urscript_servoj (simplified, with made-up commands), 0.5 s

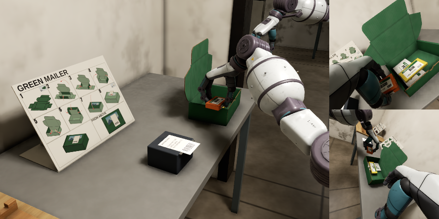R joints 82 72 -48 125 82 -66 4, 608 -259 224, 1 -2 -100, 71 71 0, 80, tips 21 8 153, 29 109 155, 6 108 154. L joints 68 42 -39 119 38 -86 38, 709 162 128, 2 -1 -100, -98 19 -3, 51, tips 21 -22 153, 30 -93 155, 6 -93 154. Torso joints 432. Base. Camera 477 1266 596, 34 -84 -42, -93 -38 0
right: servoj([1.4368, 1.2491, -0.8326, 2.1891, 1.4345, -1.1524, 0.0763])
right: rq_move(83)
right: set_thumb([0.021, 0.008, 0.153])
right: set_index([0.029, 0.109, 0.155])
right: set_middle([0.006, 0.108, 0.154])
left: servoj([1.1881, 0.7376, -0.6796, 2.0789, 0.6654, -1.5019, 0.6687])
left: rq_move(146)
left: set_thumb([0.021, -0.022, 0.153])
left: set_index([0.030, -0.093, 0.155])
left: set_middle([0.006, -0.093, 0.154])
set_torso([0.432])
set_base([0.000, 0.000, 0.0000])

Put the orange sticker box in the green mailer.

right: servoj([1.4392, 1.2493, -0.8306, 2.1906, 1.4356, -1.1532, 0.0779])
right: set_thumb([0.021, 0.009, 0.153])
right: set_middle([0.006, 0.109, 0.154])
left: servoj([1.2821, 0.4664, -0.8317, 1.9686, 0.4170, -1.6609, 0.8719])
left: rq_move(178)
left: set_thumb([0.022, -0.034, 0.151])
left: set_index([0.029, -0.084, 0.154])
left: set_middle([0.006, -0.088, 0.153])
set_torso([0.431])
set_base([0.000, 0.000, -0.0001])
